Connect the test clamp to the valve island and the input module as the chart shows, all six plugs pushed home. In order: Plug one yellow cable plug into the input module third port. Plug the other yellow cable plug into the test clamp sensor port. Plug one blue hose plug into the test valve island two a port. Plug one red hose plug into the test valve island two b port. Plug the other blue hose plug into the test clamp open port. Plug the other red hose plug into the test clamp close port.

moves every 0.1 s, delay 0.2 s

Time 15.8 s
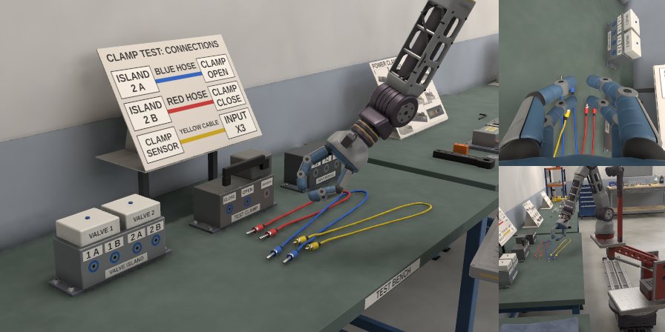C518 R533616570431569479431445546014t518485646i518515646m482515646r482485646e623491576

R498523526477505491500
R499524525478504491500
R499524523481504492500
R500522519485503494500
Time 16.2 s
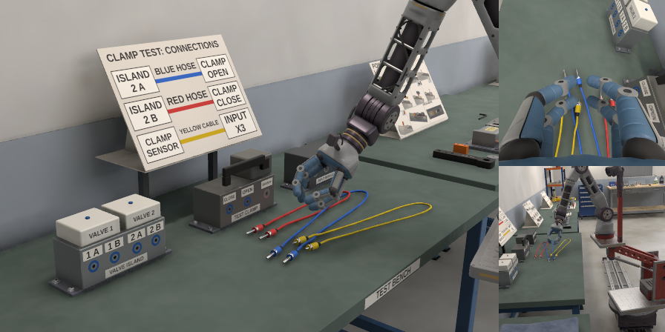C518 R533627583438568460431476568014t518485646i518515646m482515646r482485646e608500593

R500519512490502496500
R499517507494501497500
R500514504497501497500
R500512503498500497500
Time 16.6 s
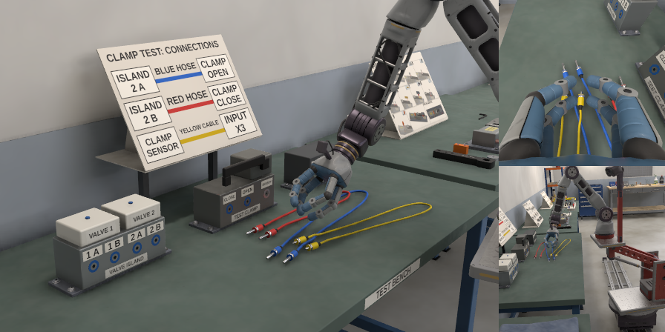C518 R533635589442564450432496573014t518485646i518515646m482515646r482485646e600508604

hold
hold
hold
hold
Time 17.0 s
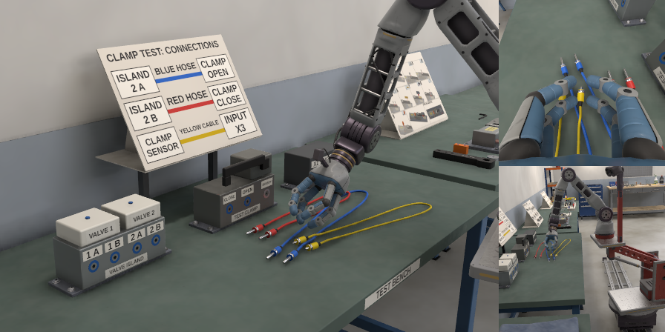C518 R533639590444564448432501573014t518485646i518515646m482515646r482485646e598510605

hold
R501508499500503500500
R502516497500506500500
R502518497500505500500
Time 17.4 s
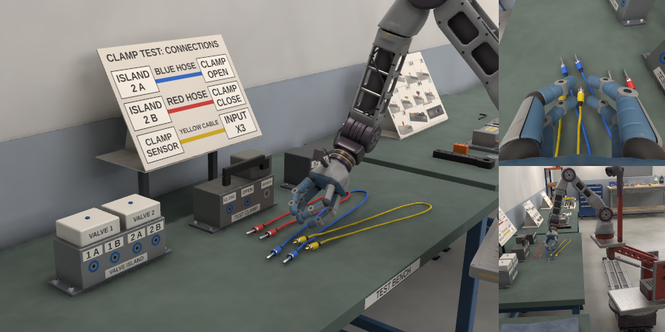C518 R533640590443564449433500574014t518485646i518515646m482515646r482485646e597511605

R501514499
R497509504
R495504507
R494501508
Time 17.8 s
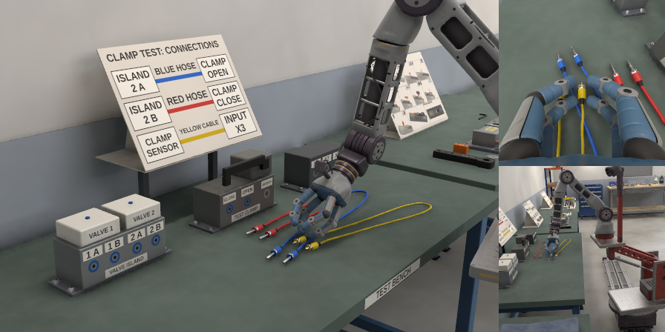C518 R533646590441564451436500577014t518485646i518515646m482515646r482485646e593515607

R495500506
R498500502
R501500498
R502500497
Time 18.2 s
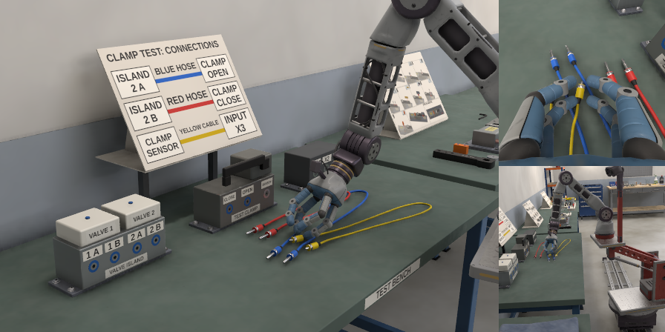C518 R531647592441564451436500577014t518485646i518515646m482515646r482485646e593516608

hold
hold
hold
hold
R501500499500504500500
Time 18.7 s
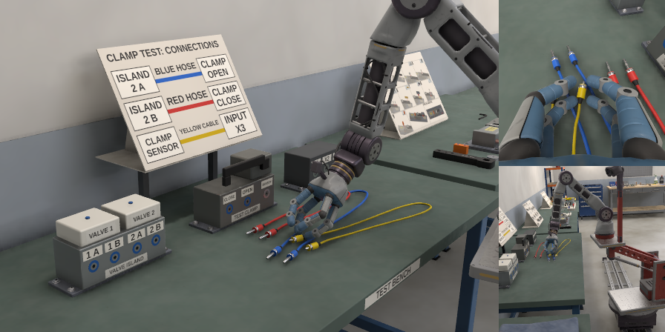C518 R532647591441564451437500577014t518485646i518515646m482515646r482485646e593516608

R501500499500508500500
R502500498500511500500
R502502498500512500500
R502505499500509500500
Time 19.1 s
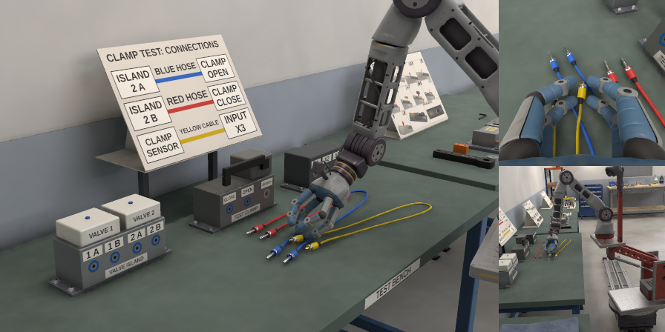C518 R532647591437564457444500583014t518485646i518515646m482515646r482485646e593515606

R501507500500505500500
R500505500
hold
hold
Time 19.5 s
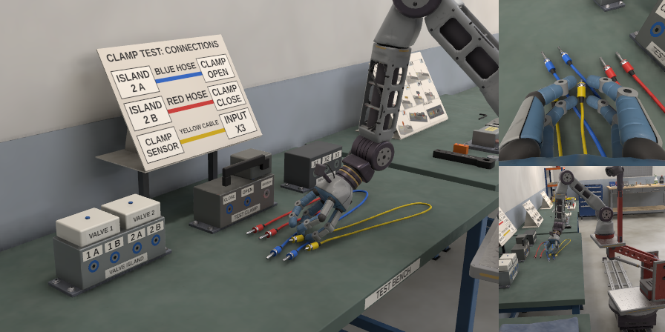C518 R532648591433564463452501588014t518485646i518515646m482515646r482485646e592515605

R500504500501500500500t500503500i500497500m500497500r500501501
Rt500504500i500496500m500496500r500503501
Rt500504500i500496500m500496500
Rt500504500i500495500m500496500r500501500
Rt500504500i500496500m500496500r500499500
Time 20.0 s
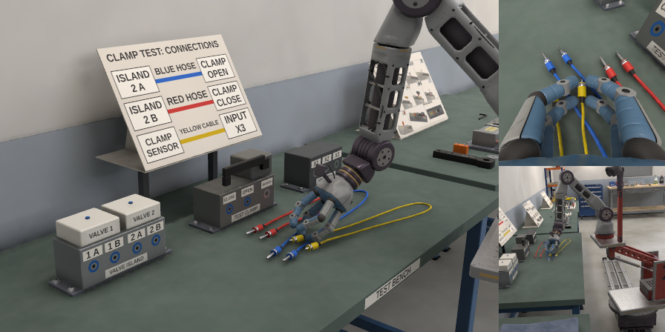C518 R532648591433564463452501588007t518489646i518512646m482512646r482486646e592515605

Rt500504500i500495500m500495500
Rt500504500i500495500m500495500r500499501
Rt500504500i500495500m500495500r500498501
Rt500505500i500494500m500498500
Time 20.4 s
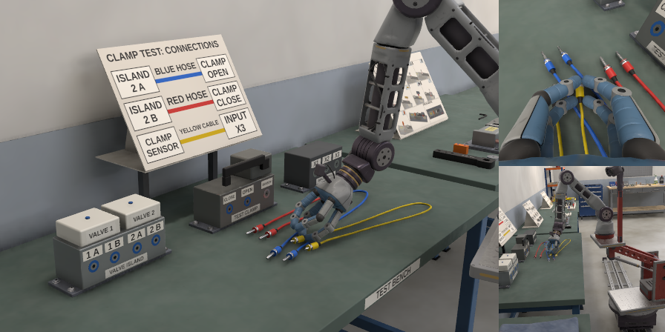C518 R532648591433564463452501588000t518493646i518508647m482508647r482485646e592515605

Rt500506500i500493499m500501500
Rt500506497i500491496m500493497r500505499
Rt500518490i500474485m500475487r500523491
Rt500530480i500458468m500460471r500539477
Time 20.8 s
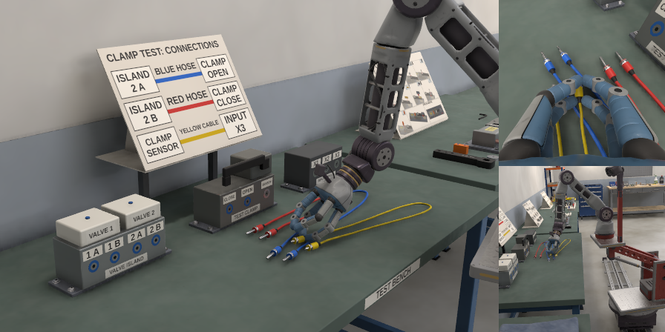C518 R532648591433564463452500588000t518495648i518507649m482506647r482485646e592515605

Rt500537472i500450454m500453458r500548464
Rt500536472m500453457r500548463
hold
hold
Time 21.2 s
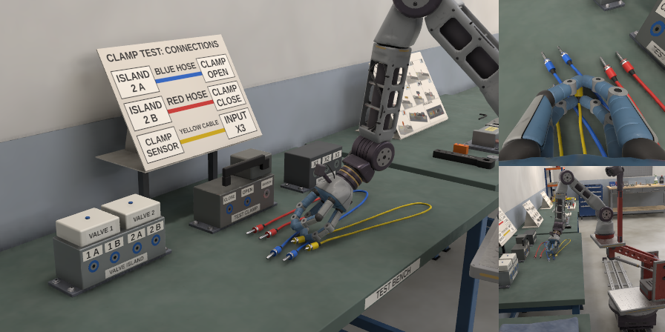C518 R532648591433564463452501588000t518497646i518506648m482503646r482485646e592515605

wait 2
R502492504501504500500
R504479509501508500500
R507466514500510501500m500454456
R509463520500512500500
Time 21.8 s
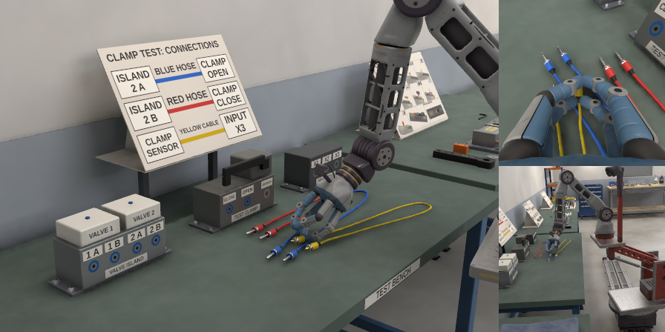C518 R533645592432565466456500590000t518497646i518506648m482503647r482485646e596511603

R515467529500515500500
R520476539500517500500
R525487548500517500500
R528496553500516500500
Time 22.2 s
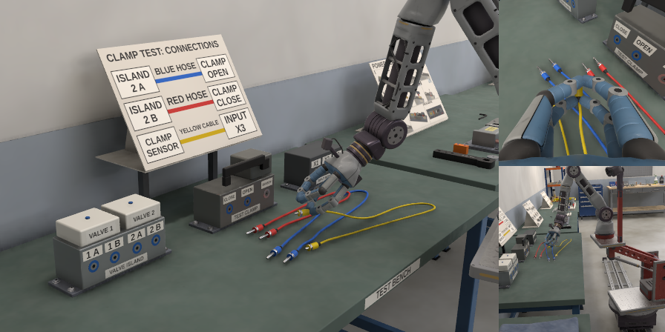C518 R537633600427565478471500596000t518497646i518506648m482503647r482485646e608502600

R529501555500516500500
R529501555501516500500
R529501555501516500500
R529501555500516500500
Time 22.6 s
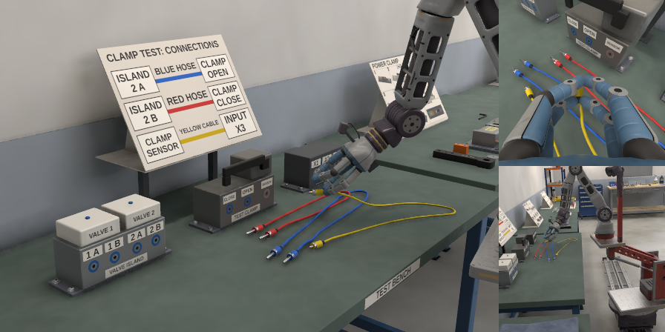C518 R549630625424564497497501600000t518497646i518506648m482503647r482485646e620499608

R529501555500516500500
R529501554501516499500
R529501554501516499500
R528500555500516500500
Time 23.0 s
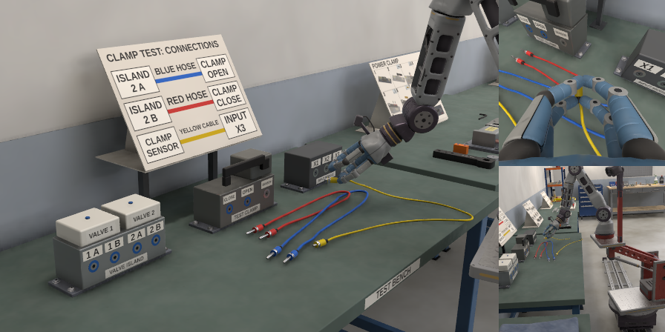C518 R562630649425564515520501598000t518497646i518506648m482503647r482485646e627500616

R528501555500516500500
R527502554500516500500
R519508549501517500500
R509513543501517499500
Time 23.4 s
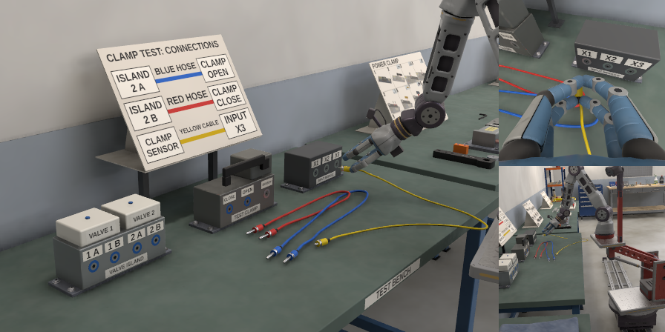C518 R574630673430564531541501591000t518497646i518506648m482503647r482485646e633502623

R499517533500515499500
R495516523500512500500
R495511511500507500500
R498503503
